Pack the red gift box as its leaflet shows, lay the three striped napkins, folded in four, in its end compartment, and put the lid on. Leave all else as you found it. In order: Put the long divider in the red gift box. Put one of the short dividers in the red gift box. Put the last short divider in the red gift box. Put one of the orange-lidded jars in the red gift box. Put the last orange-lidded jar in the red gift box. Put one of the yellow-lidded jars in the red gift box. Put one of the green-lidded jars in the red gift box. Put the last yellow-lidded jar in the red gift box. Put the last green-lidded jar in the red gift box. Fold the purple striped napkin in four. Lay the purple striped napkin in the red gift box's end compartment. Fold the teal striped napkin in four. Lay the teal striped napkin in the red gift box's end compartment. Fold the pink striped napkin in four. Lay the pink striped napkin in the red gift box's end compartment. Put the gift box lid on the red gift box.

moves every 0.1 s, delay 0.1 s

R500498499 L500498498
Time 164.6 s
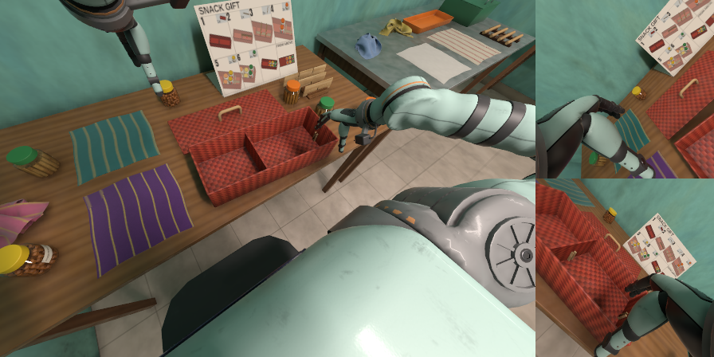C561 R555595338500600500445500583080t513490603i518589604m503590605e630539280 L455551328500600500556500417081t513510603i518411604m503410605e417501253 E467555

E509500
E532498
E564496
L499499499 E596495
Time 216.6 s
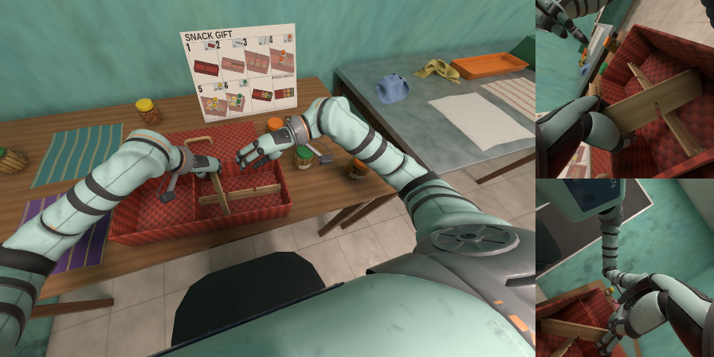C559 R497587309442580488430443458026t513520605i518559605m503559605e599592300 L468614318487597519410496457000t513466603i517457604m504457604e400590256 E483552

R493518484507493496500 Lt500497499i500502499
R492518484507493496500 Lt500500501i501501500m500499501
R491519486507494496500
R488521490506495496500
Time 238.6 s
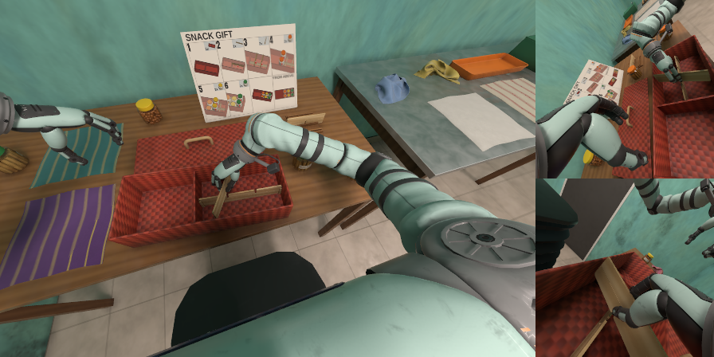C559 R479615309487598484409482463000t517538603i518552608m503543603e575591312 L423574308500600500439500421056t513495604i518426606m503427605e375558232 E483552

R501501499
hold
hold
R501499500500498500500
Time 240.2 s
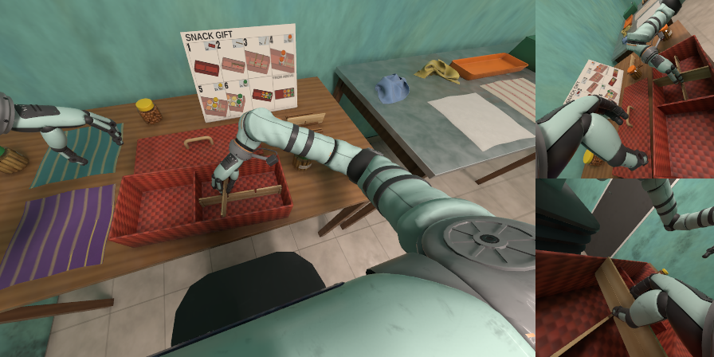C559 R479617309490598482422481441000t517538603i518552608m503543603e569590314 L423574308500600500439500421056t513495604i518426605m503427605e375558232 E483552

R501499499500494500500
R500499499500494500500
R500499500501494500500
R501499499501495500500
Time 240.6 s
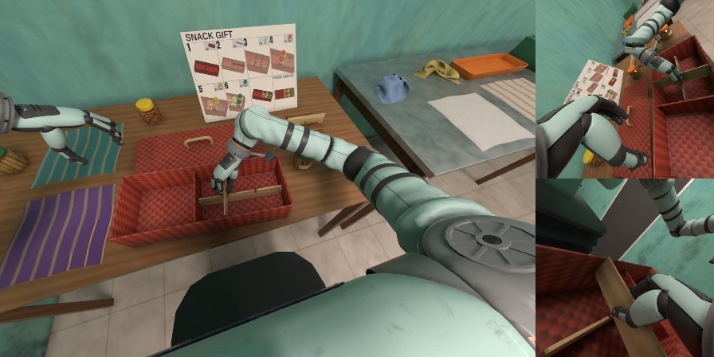C559 R479617309492598481428481434000t517538603i518552608m503542603e567589315 L423574308500600500439500421056t513495604i518426606m503427605e375558232 E483552

R501499499500497500500
hold
R501499499500499500500
hold
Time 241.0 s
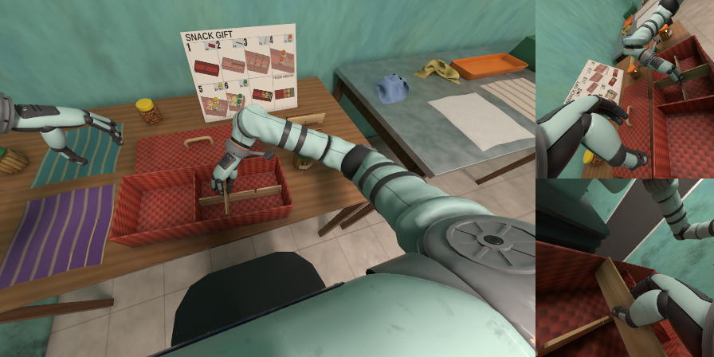C559 R479617309493598481430482431000t517538603i518552608m503542603e565588315 L423574308500600500439500421056t513495604i518426606m503427605e375558232 E483552

R501498500
R501498500
R501500499
R501503499
R501504499
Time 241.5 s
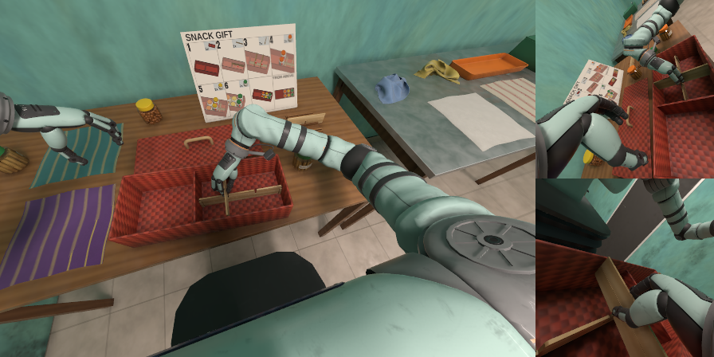C559 R479618309493598481431482430000t517538603i518552608m503542603e565588315 L423574308500600500439500421056t513495604i518426606m503427605e375558232 E483552

R501504499
R502503500
R502502500
R501501499
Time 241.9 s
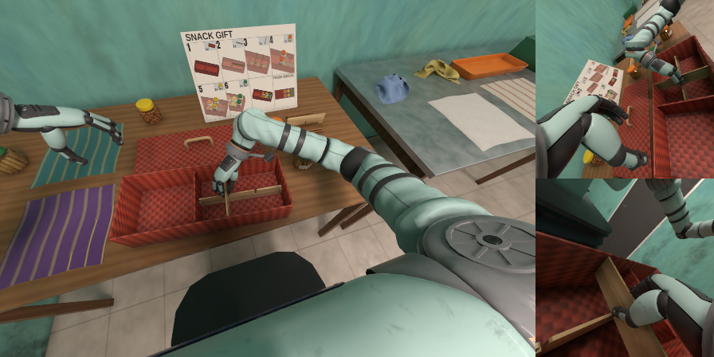C559 R479620310493598481431482430000t517538603i518552608m503542603e565589314 L423574308500600500439500421056t513495604i518426606m503427605e375558232 E483552

hold
hold
Rt497493501i500503500m500505502
Rt497492501m500506502
Rt496492501i499503500m501507503
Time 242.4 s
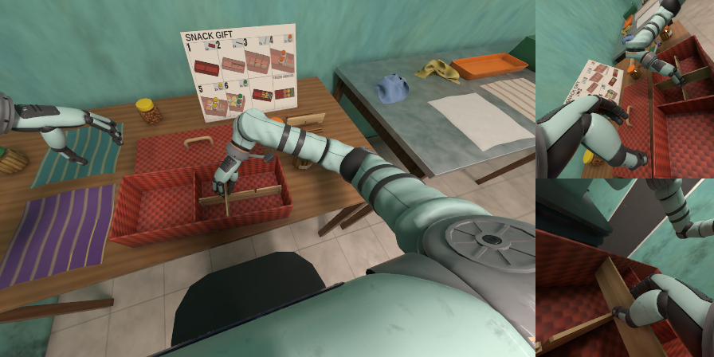C559 R479620309493598481431482430000t517537603i518553608m503543603e565590314 L423574308500600500439500421056t513495604i518426606m503427605e375558232 E483552

Rt497489502i499503500m500505502
Rt497489502i500503500m500500501
Rt498490502i501503500m499498499
Rt499496502i501503500
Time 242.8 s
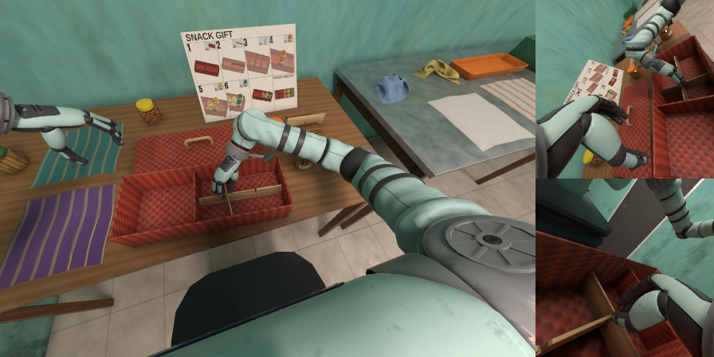C559 R479620310493598481431482430012t514529604i517556608m503550606e565589315 L423574308500600500439500421056t513495604i518426606m503427605e375558232 E483552

Rt500503500i500503500m500499499
Rt500506499i500503500
Ri500503500
Ri500503499
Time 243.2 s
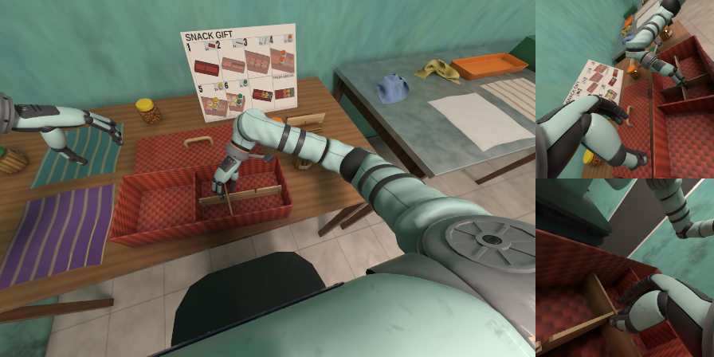C559 R479620309493598481431482430015t513526605i518560608m503548605e565590314 L423574308500600500439500421056t513495604i518426605m503427605e375558232 E483552

Rt500502500i500503500
R501498500t500497500i500491498m501505500
R501493500t500491500i500496498m501511500
R501487499
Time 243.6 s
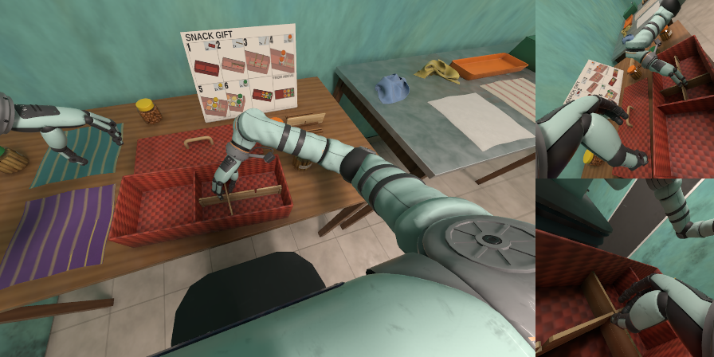C559 R479620310493598481431482430013t513529605i518561607m503549605e565589314 L423574308500600500439500421056t513495604i518426605m503427605e375558232 E483552

R501481499
R501477499
R501472500
R503469501500501499500e500486508
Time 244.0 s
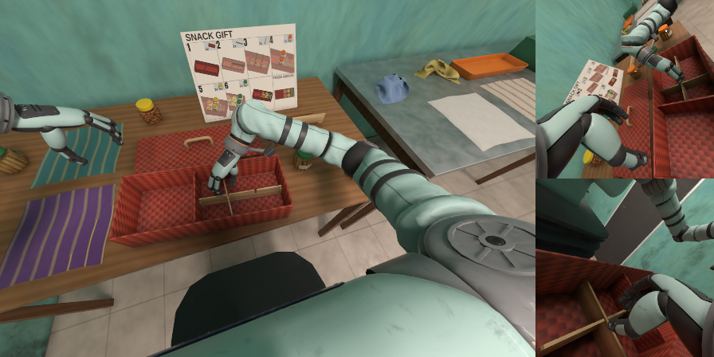C559 R479613309493598481431482430025t513520604i518558605m504558605e565586317 L423574308500600500439500421056t513495604i518426605m503427605e375558232 E483552

R507469506500505499500
R511472512500510499500
R515483515500513499500
R517494518500514499500
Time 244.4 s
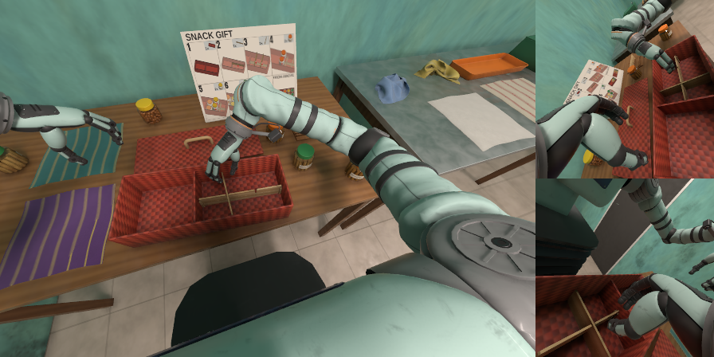C559 R482600313493598482425483436026t513520604i518559605m504559605e569579320 L423573308500600500439500421056t513495604i518426605m503427605e375558232 E483552

R518498519500514498500
R518499519500515498500
R517499519501515498500
R517499518501515498500
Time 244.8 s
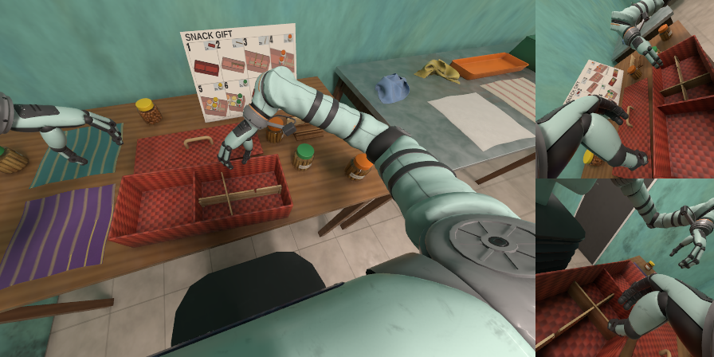C559 R489598321492598484412485455026t513520604i518559605m504559605e579577319 L423573308500600500439500421056t513495604i518426606m503427605e375558232 E483552

R517498518500515499500
R517498519500514499500
R517499519501514498500
R517499519501515498500
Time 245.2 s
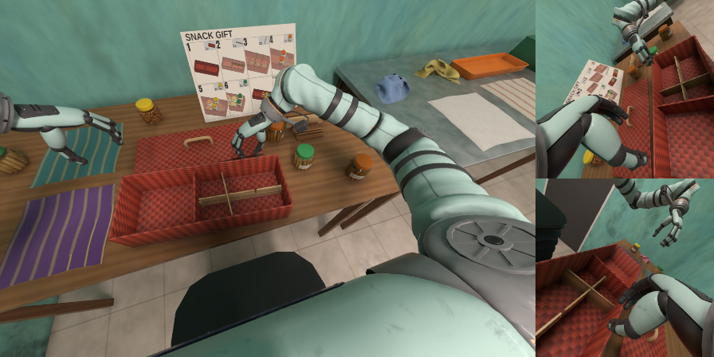C559 R496598330491599486404487476026t513520604i518559605m504559605e587575317 L423573308500600500439500421056t513495604i518426606m503427605e375558232 E483552

R517499518500515498500
R517499518500515498500
R517498519501515498500
R517498519501515498500
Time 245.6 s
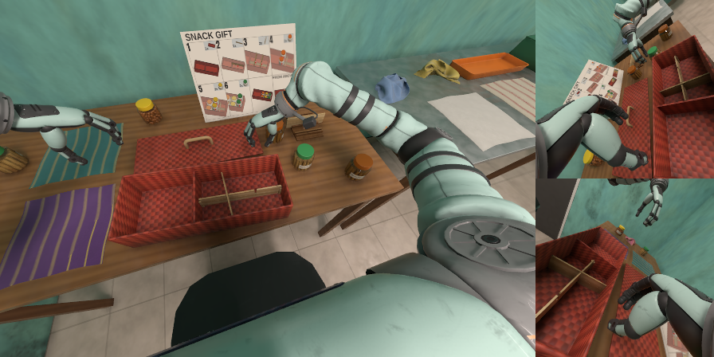C559 R503598339491599489400491499026t513520604i518559605m504559605e594573315 L423573308500600500439500421056t513495604i518426605m503427605e375558232 E483552

R517499518501515498500
R516499518501515498500
R516498519501515498500
R517499519501514498500
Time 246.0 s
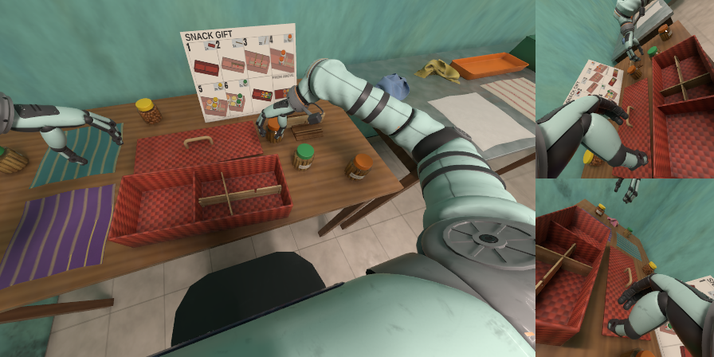C559 R510598348491599492403493522026t513520604i518559605m504559605e599570313 L423573308500600500439500421056t513495604i518426605m503427605e375558232 E483552

R517499518501514498500
R517498518500515498500e505499497
R517498519500515498500e503499498
R516499519501515498500
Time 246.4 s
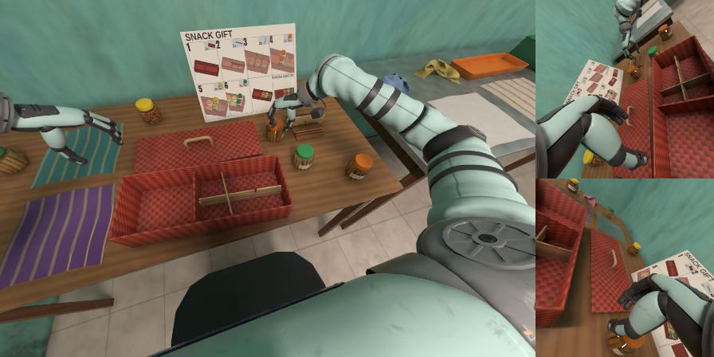C559 R518598357493600494410496544026t513520604i518559605m504559605e603568311 L423573308500600500439500421056t513495604i518426606m503427605e375558232 E483552

R516499518501515498500
R516498518501515498500
R516498519501515498500
R516498519501515498500
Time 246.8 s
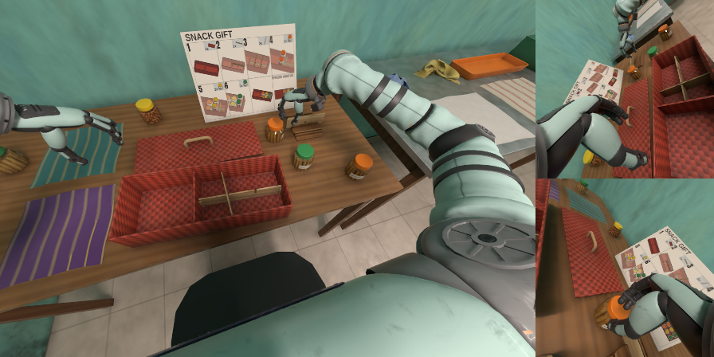C559 R525599367494600496423498563026t513520604i518559605m504559605e604566311 L423573308500600500439500421056t513495604i518426606m503427605e375558232 E483552

R517498519501515498500
R517499518501515498500
R516499518501515498500
R516498518501515498500
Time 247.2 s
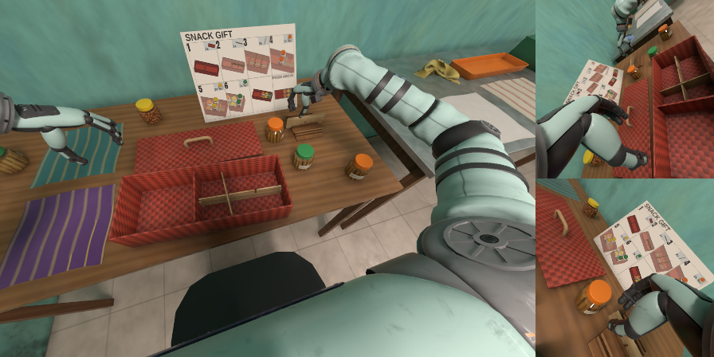C559 R532599376496600497439500580026t513520604i518559605m504559605e605564311 L423573308500600500439500421056t513495604i518426606m503427605e375558232 E483552

R516498519501515498500
R516499519501515498500
R517501521501514498500
R518505524501513498500
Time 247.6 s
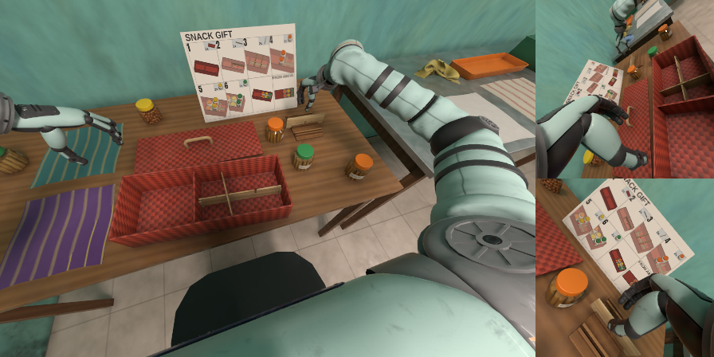C559 R539599385498600499460501591026t513520604i518559605m504559605e603563312 L423573308500600500439500421056t513495604i518426605m503427605e375558232 E483552

R516512525501509499500
R513519524501505499500
R509524517
R505525509
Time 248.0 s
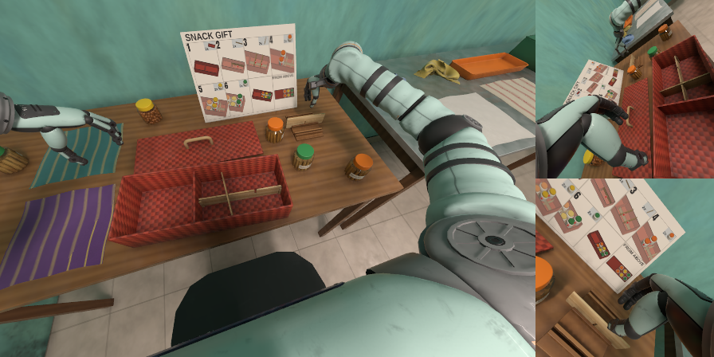C559 R547604396500600499473501596026t513520604i518559605m504559605e598565315 L423573308500600500439500421056t513495604i518426605m503427605e375558232 E483552

R502523504
R501519501
R501514499
R500509499
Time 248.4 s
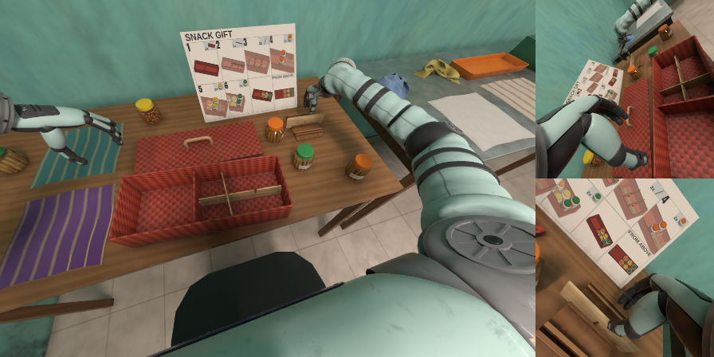C559 R548615399500600499473501596026t513520604i518559605m504559605e595570315 L423573308500600500439500421056t513495604i518426605m503427605e375558232 E483552

R500504499
hold
hold
hold
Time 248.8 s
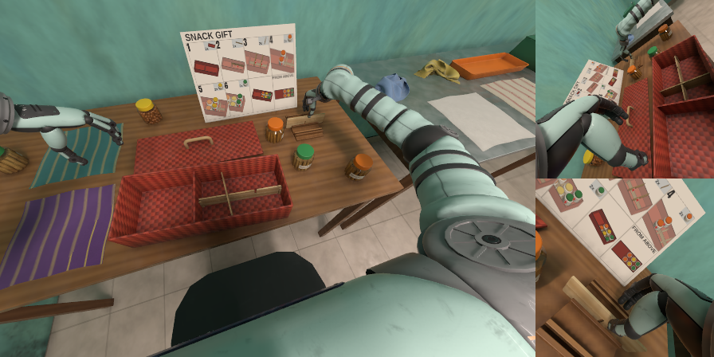C559 R548618399500600500473500596026t513520604i518559605m504559605e595571315 L423573308500600500439500421056t513495604i518426605m503427605e375558232 E483552

hold
R500498499
R499498499
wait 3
R500502497
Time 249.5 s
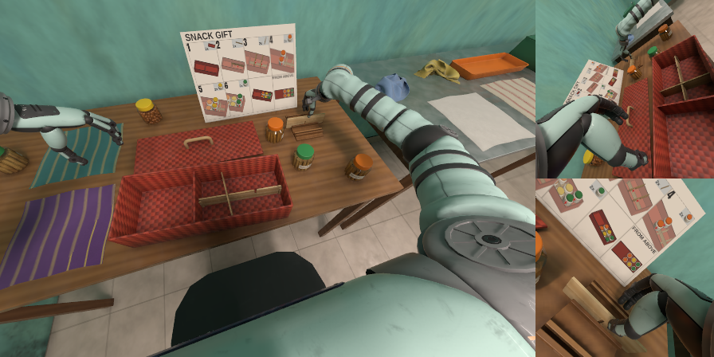C559 R548618399500600500473500596026t513520604i518559605m504559605e595571315 L423573308500600500439500421056t513495604i518426605m503427605e375558232 E483552

R500506495500501501500
R500508496
R500509497
R500508498
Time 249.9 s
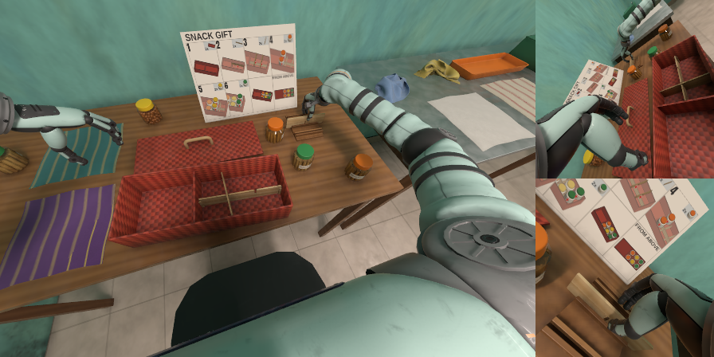C559 R548621398500600500474500597026t513520604i518559605m504559605e595573314 L423573308500600500439500421056t513495604i518426606m503427605e375558232 E483552

R500506499
R500503499
hold
hold
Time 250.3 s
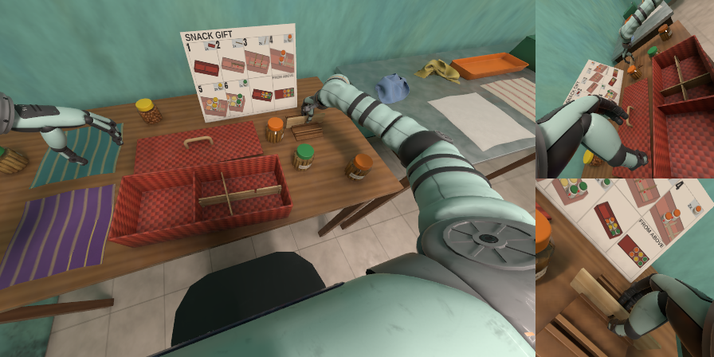C559 R548624398500600500474500597026t513520604i518559605m504559605e595574314 L423573308500600500439500421056t513495604i518426606m503427605e375558232 E483552

hold
Rt500505500i500496500m500496500
hold
Rt500505500i500496500m500496500
Rt500504500i500496500m500496500
Rt500504500i500496500m500496500
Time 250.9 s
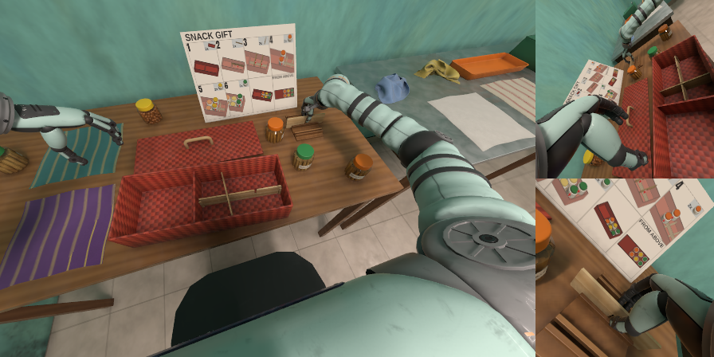C559 R548624398500600500474500597017t513525604i518554605m504554605e595574314 L423573308500600500439500421056t513495604i518426605m503427605e375558232 E483552

Rt500504500i500496500m500496500
Rt499504500i500496500m500496500
Rt499504500i500496500m500496500
Rt500504500i500495500m499496500
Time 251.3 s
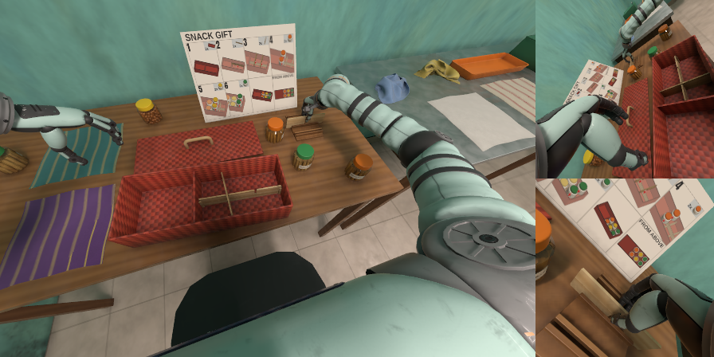C559 R548624398500600500474500597007t513530605i518550605m504550605e595574314 L423573308500600500439500421056t513495604i518426605m503427605e375558232 E483552

Rt500505500i500495500m499496500
Rt500505500i500495500m500495500
Rt500501500i500499500m500499500
Rt501506497i500497498m500499499
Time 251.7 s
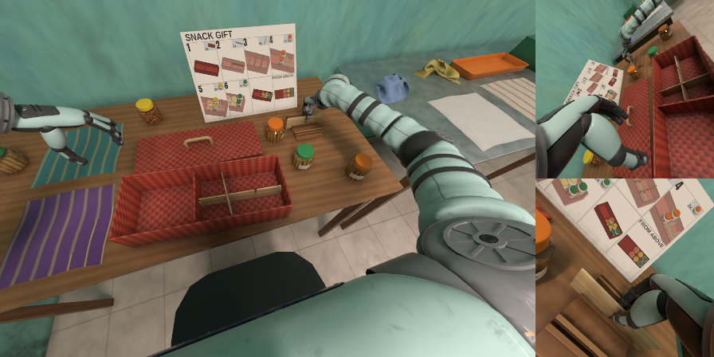C559 R548624398500600500474500597001t512532605i518546606m503546606e595574314 L423573308500600500439500421056t513495604i518426605m503427605e375558232 E483552

Rt501512495i499494497m500498498
Rt502515494i499491496m501496498
Rt501513495
hold
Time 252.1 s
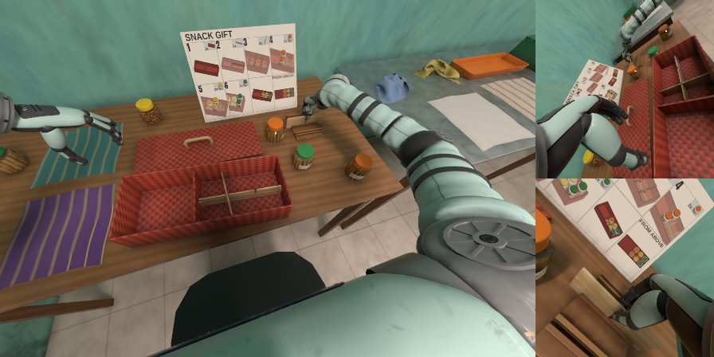C559 R548624398500600500474500597000t513534604i517546605m504546605e595574314 L423573308500600500439500421056t513495604i518426606m503427605e375558232 E483552

hold
R500494499m500496498
R500491499
R500488498
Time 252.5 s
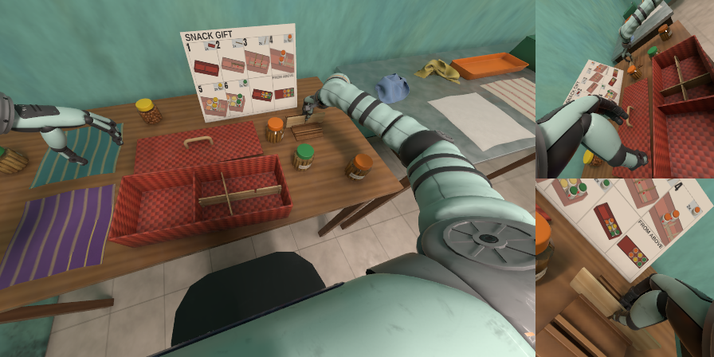C559 R547623398500600500474500597000t513534604i518545605m504546605e595574314 L423573308500600500439500421056t513495604i518426605m503427605e375558232 E483552

R501484498
R501481499
R500479499
R500480499
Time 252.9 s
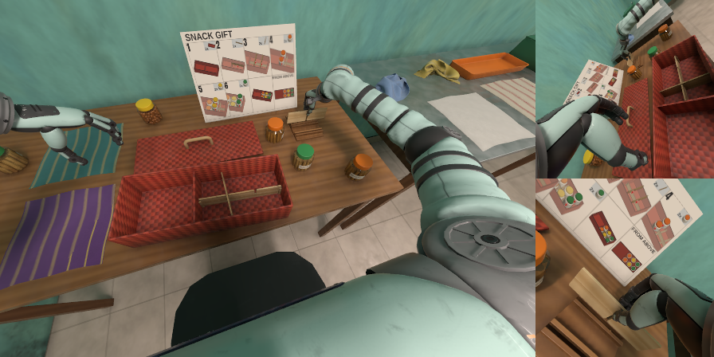C559 R548616398500600500474500597000t513534604i518545605m504546605e596571314 L423573308500600500439500421056t513495604i518426605m503427605e375558232 E483552

R500482499
R500488499
hold
hold
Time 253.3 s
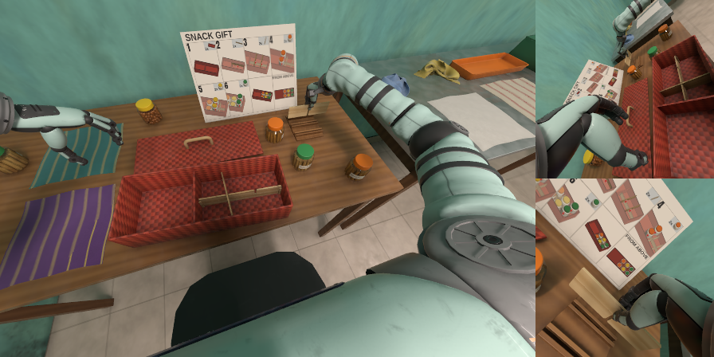C559 R548611398500600500474500597000t513534604i518545605m504546605e597568315 L423573308500600500439500421056t513495604i518426605m503427605e375558232 E483552

hold
R500491499
R500482499
R500476499
R500472498
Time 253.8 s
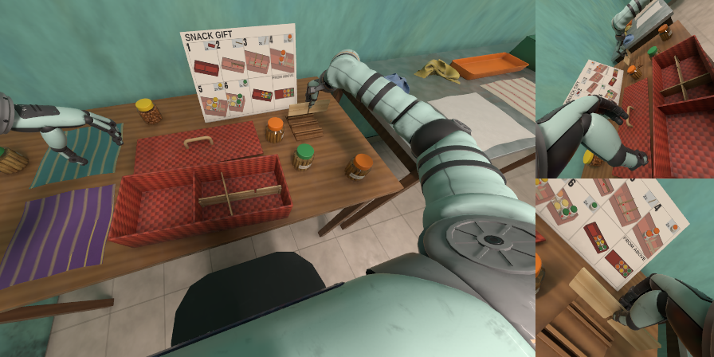C559 R548607398500600500474500597000t513534604i518545605m504546605e597567315 L423573308500600500439500421056t513495604i518426605m503427605e375558232 E483552

R498470494500498500500
R495470489500496500500
R490478481500493500500
R486487473501490500500
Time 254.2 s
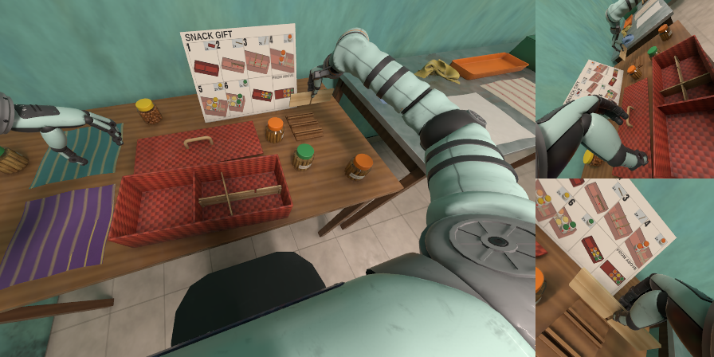C559 R546595396500600500471500596000t513534604i518545605m504546605e599561315 L423573308500600500439500421056t513495604i518426606m503427605e375558232 E483552

R485494470501489500500
R484498469500488501500
R484499468499488501500
R484499468500488500500
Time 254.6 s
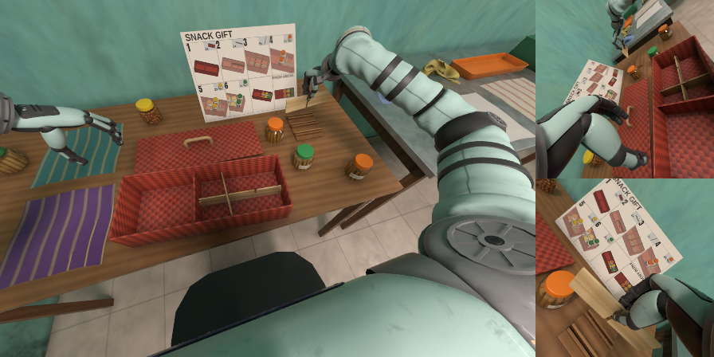C559 R540592384499600502456498590000t513534604i518545605m504546605e604560312 L423573308500600500439500421056t513495604i518426605m503427605e375558232 E483552

R483499469500488500500
R483499469499488501500
R484500468499487501500
R483499468500487501500t502512496m500495498
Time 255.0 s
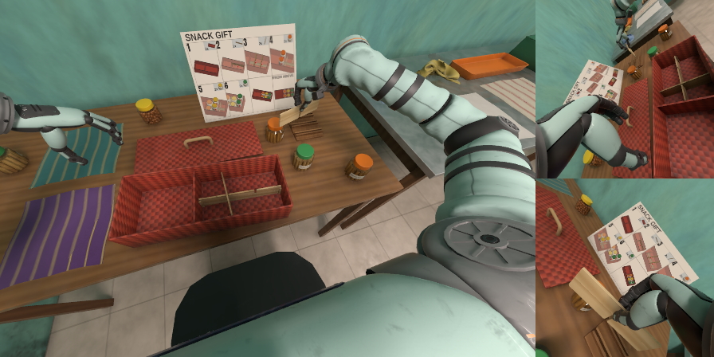C559 R533592370499600502440498580000t513534604i518545605m504546605e608560309 L423573308500600500439500421056t513495604i518426605m503427605e375558232 E483552

R483499469500488501500
R484499469500488500500
R484499469500488500500
R483499469500488501500
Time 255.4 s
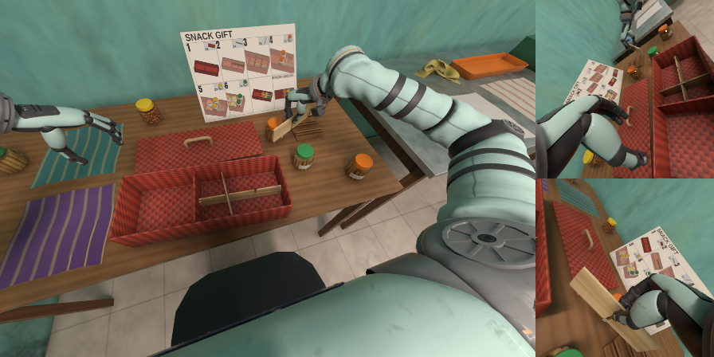C559 R525592356498600503426497568000t513534604i518545605m504546605e609561308 L423573308500600500439500421056t513495604i518426605m503427605e375558232 E483552

R483499468500488501500
R484499468500488500500
R484499469500488500500
R484499470500488501500
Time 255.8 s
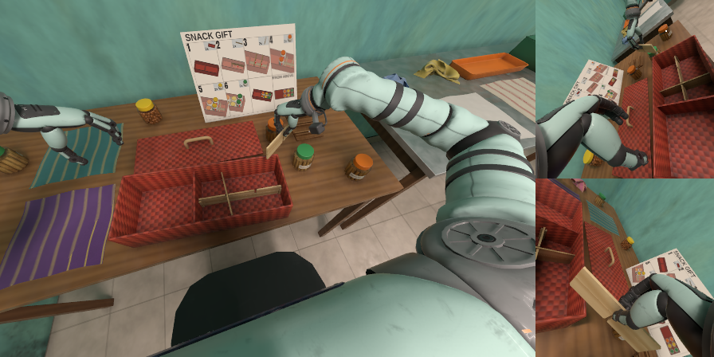C559 R518592342498600503415496553000t513534604i518545605m504546605e609562308 L423573308500600500439500421056t513495604i518426606m503427605e375558232 E483552

R484499469500488501500
R484499469500488500500
R484499469500488500500
R484501470500488501500
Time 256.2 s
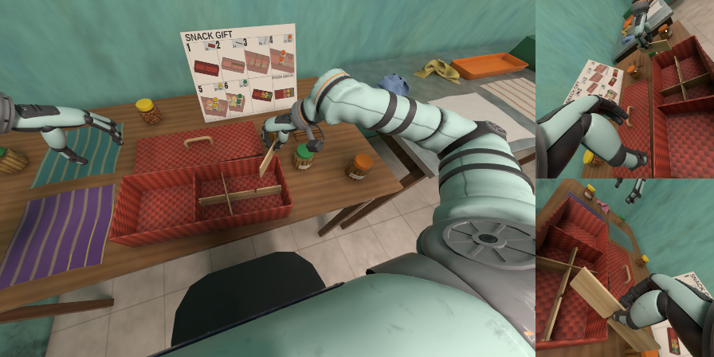C559 R510593329497600503407496536000t513534604i518545605m504546605e606564310 L423573308500600500439500421056t513495604i518426605m503427605e375558232 E483552

R484504473500490501500
R485507477500493500500
R487509482500496500500
R490510487500497500500
